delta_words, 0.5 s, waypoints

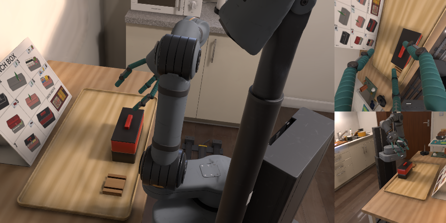R -71 620 921, -58 81 9, 51 27 82, 96. Base. Camera 1672, 4 59 80, 100 -7 0

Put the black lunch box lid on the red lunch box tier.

R right 3 up 10 tipaway 0 B500500500
